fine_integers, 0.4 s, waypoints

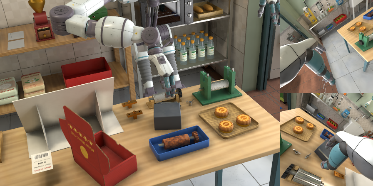R 713 -221 131, 1 0 -100, 100 -1 1, 59, tips 21 18 153, 30 98 155, 6 98 155. L 546 422 299, 0 0 -100, -100 0 0, 119, tips 21 14 152, 30 -130 154, 6 -130 154. Base. Camera 2026 -712 959, -83 23 -51, 31 95 -9
71287,-22070,13083,22287,21965,98,5926,2146,1840,15299,2973,9808,15497,597,9805,15455,54551,42243,29945,22206,-22202,19,11900,2138,1351,15194,2994,-12958,15361,578,-13010,15449,0,0,0

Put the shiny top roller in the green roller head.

62308,-20042,11767,22336,22053,-47,5957,2170,1874,15247,2971,9890,15433,602,9822,15403,54560,42252,29958,22216,-22208,-5,11900,2138,1351,15194,2994,-12959,15360,578,-13010,15449,1,-1,2
